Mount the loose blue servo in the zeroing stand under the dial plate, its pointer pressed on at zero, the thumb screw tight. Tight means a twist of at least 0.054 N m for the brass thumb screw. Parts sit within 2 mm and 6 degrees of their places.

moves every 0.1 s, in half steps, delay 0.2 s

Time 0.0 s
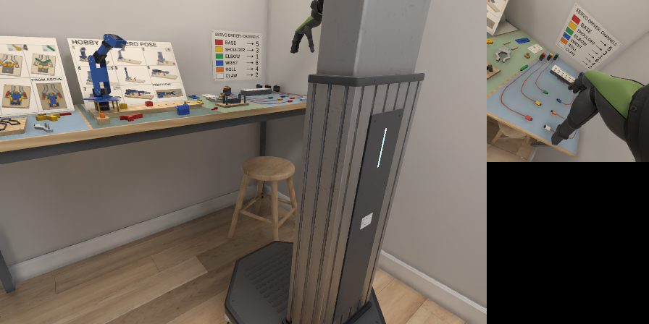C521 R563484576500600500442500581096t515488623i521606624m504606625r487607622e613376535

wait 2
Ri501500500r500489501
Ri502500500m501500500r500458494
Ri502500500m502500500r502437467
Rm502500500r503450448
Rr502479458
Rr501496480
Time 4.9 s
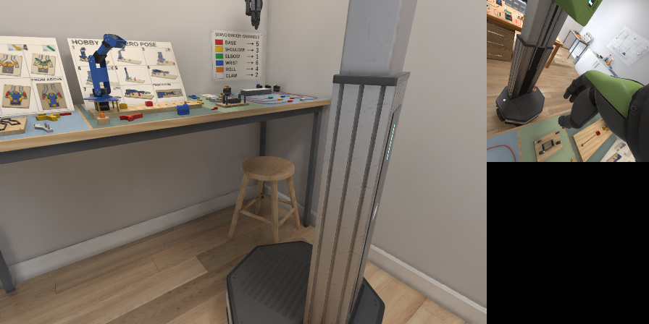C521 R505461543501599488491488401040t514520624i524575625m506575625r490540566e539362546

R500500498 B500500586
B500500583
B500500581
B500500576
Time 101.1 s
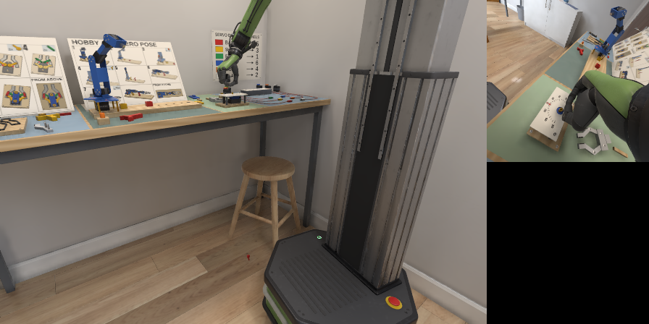C521 R483523545514599490424504435000t518540606i519551607m506543572r490540564e528414555

Rr500501498
hold
hold
hold
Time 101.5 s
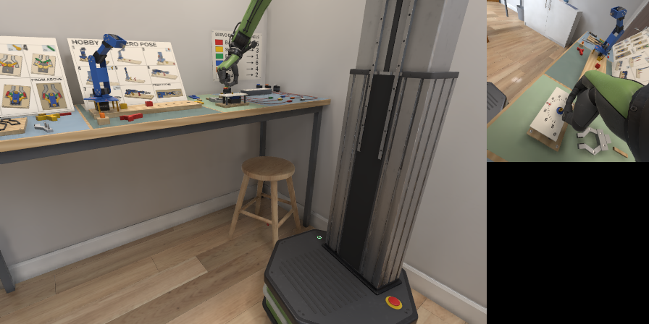C521 R483523545514599490424504435000t517540606i519551607m507544569r490541561e528414555

hold
hold
hold
hold
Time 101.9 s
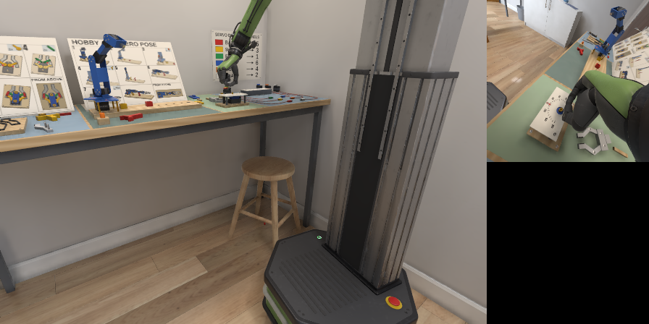C521 R483523545514599490424504435000t517540606i519551607m507543569r490541561e528414555

hold
hold
Rt500501499
hold
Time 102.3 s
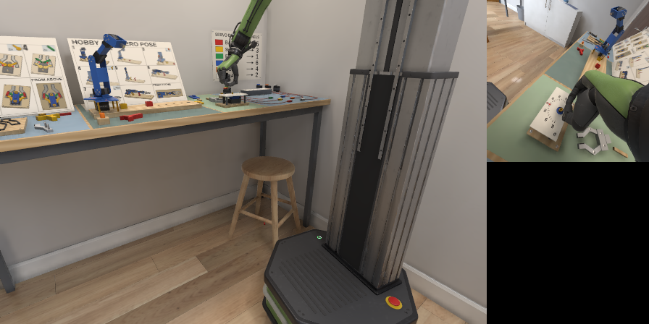C521 R483523545514599490424504435000t517540606i519551607m507543569r490541561e528414555

hold
hold
hold
hold
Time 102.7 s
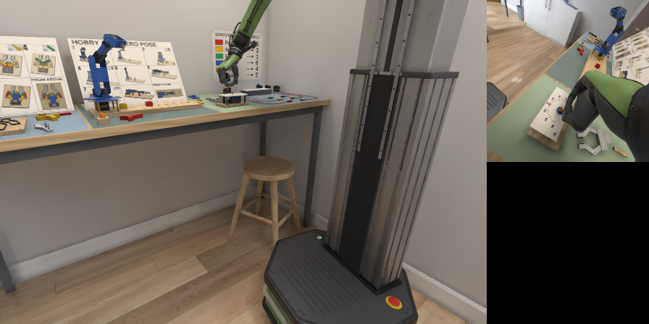C521 R483523545514599490424504435000t517539606i519551607m507543569r490541561e528414555

hold
hold
hold
hold
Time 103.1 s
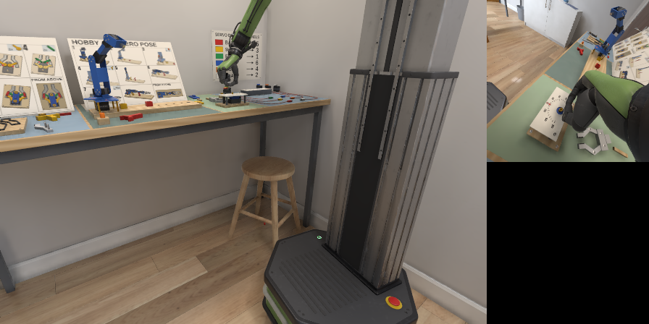C521 R483523545514599490424504435000t517539606i519551607m507543569r490541561e528414555

R500486500493496496500t500500499i500501500
R499468502485492493500t500495501i499508501m500500502r500499502
R496446505476488487500t500489501i498515501r500499505
R497432503472486484500t500487502i498516500m500500502r500499505
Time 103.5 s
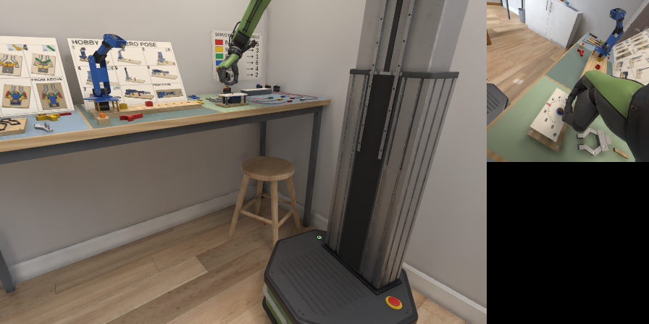C521 R483521545515598487425503434000t517539606i519552607m507543569r490541561e528414555

R497432503475486483500m500500502
R499444502481490486500t500496500m500500504
R503466500489494491500t500499499i500501500
Rt500500499i500499500
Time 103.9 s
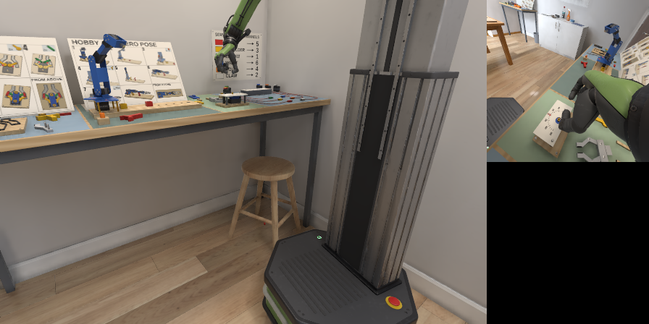C521 R482508545527592473432498427015t517526607i517568608m507543572r490540566e522410554

hold
R500500500
B500500499
B500500491
B500500475
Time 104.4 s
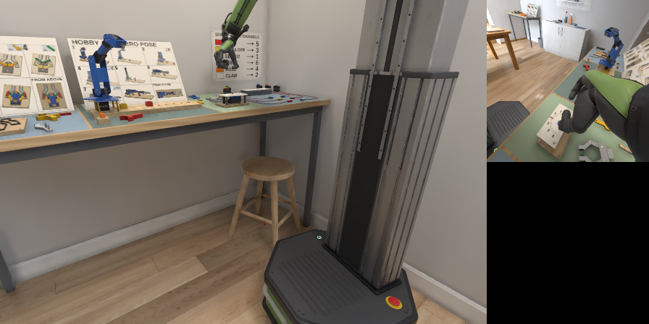C521 R483505545530591470433498426015t517526606i517568608m507543574r490540566e520409553

B500500456
R503500503 B500500442
R505500504 B500500433
B500500430
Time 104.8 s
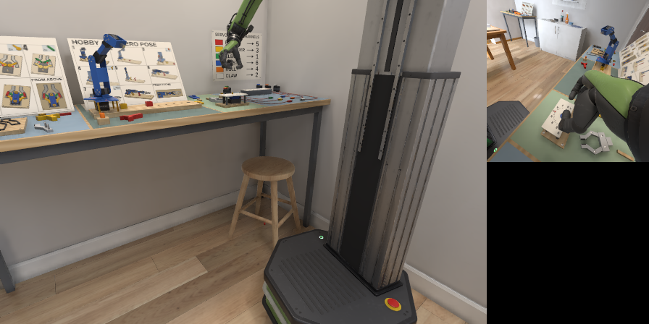C521 R489505551528591469428498430015t517526606i517568608m507543574r490540566e527409557

B500500433
B499500442
B499500454
B499500471
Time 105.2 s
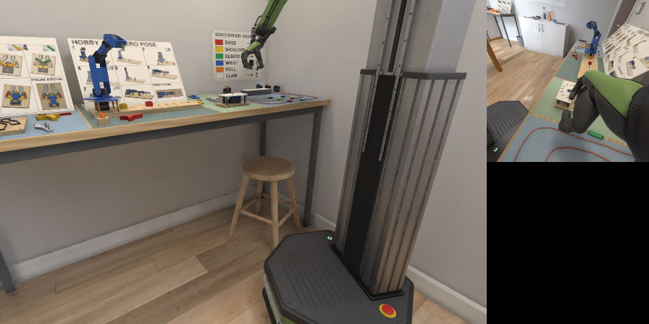C521 R512506568521591464416498445015t517526606i517568608m507543574r490540566e550409566

R497500497
hold
hold
R498498499
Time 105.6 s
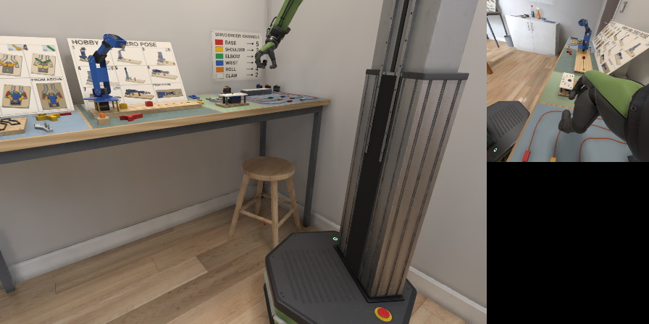C521 R524506574518591462411498454015t517526606i517568608m507543574r490540566e562409568

hold
hold
hold
hold
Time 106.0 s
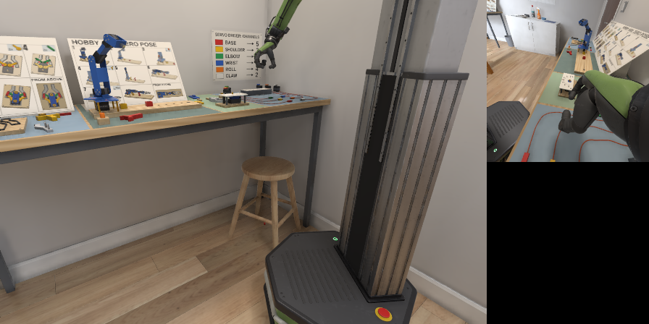C521 R523505574518591462412498453015t517526606i517568608m507543574r490540566e561409568

B500500498
B500500487
B500500469
R504500501 B500500450
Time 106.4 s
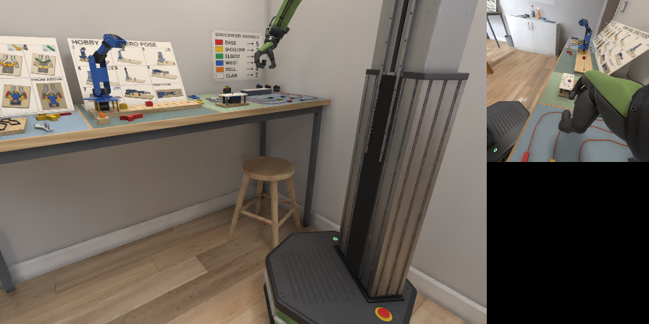C521 R523505574518591462412498453015t517526606i517568608m507543574r490540566e561409568

R506500502 B500500439
B500500435
B500500441
B500500454
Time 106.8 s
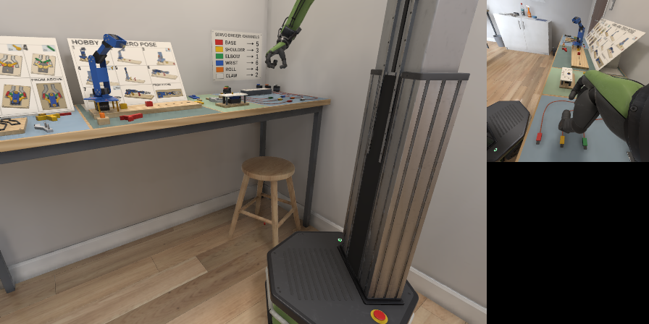C521 R540505580513591460407498464015t517526606i517568608m507543574r490540566e577409570

B500500472
hold
R494500497
hold
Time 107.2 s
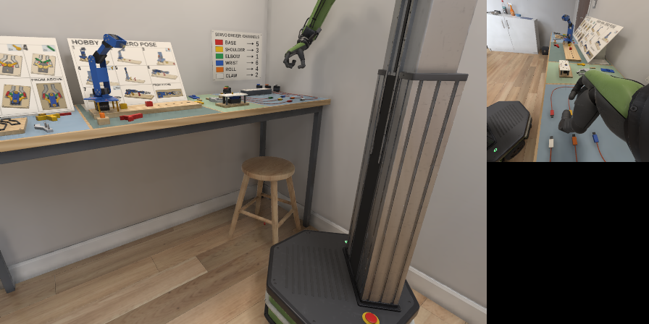C521 R559505585507591458403498478015t517526606i517568608m507543574r490540566e594409570

hold
R502498500
hold
hold
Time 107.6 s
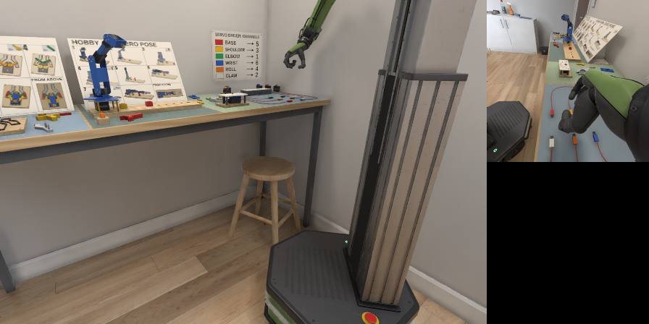C521 R559506585508591459403498478015t517526606i517568608m507543574r490540566e594409570

hold
R483518488504504496500
R466536476511508495500
R452550461517512492500
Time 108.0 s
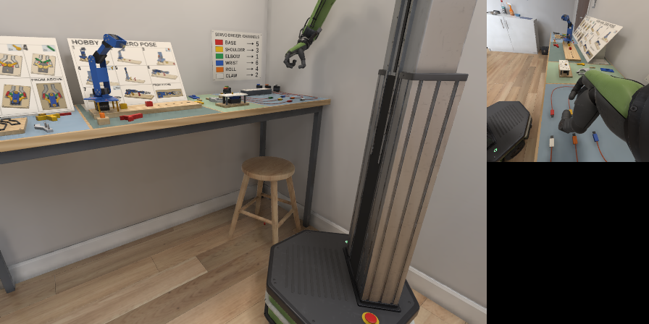C521 R559506585508591459403498478015t517526606i517568608m507543574r490540566e594409570

R443554452521514490500
R442552441521516490500
R444544438523518490500
R453532434523518490500
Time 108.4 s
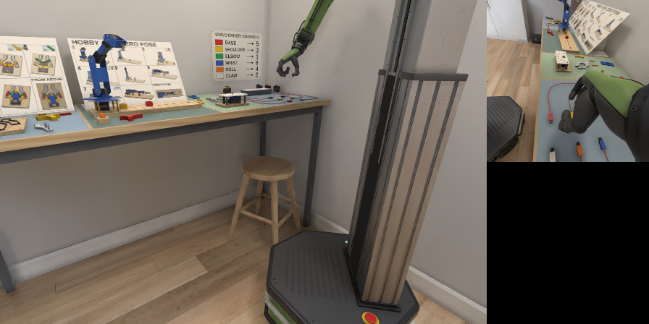C521 R549516576510595469401506487015t517526606i517568608m507543574r490540566e593408570

R459518433523518492500
R467506430525518493500
R473494431525518493500
R484484430523518492500
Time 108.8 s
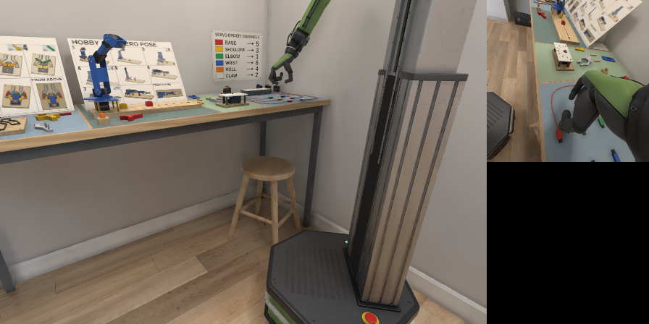C521 R540522563513598482401514501015t517526606i517568608m507543574r490540566e591408571

R491474433523518494500
R503464432523520496500
R513462433518522498500
R526486443506522505500
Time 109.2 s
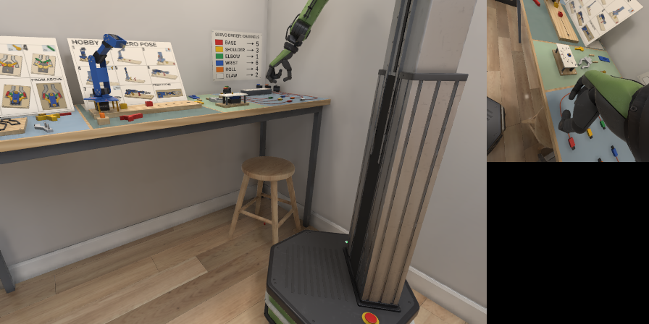C521 R537518549517599497403517516015t517526606i517568608m507543574r490540566e590407571

R529520453493520513500
R524556460484514520500
R518578466479506528500
R512578465479502530500
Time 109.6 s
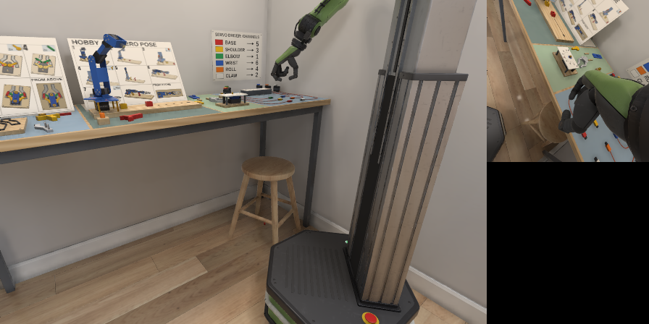C521 R541517538511599496406512531015t517526606i517568608m507543574r490540566e607418564

R508566463483502528500
R503544470490502519500
R502520486
R500504498
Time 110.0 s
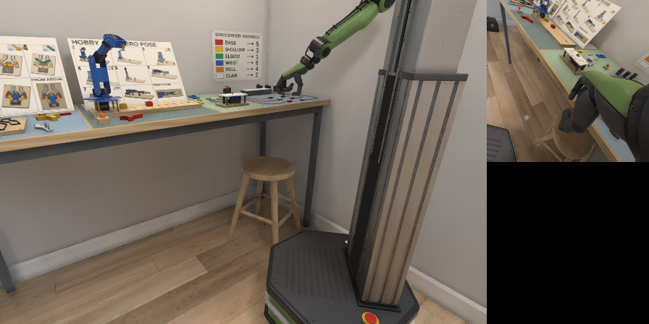C521 R543532530492598483405498532015t517526606i517568608m507543574r490540566e626438542

R500500502500500500500
hold
R508510505498506498500
R521524510497516492500
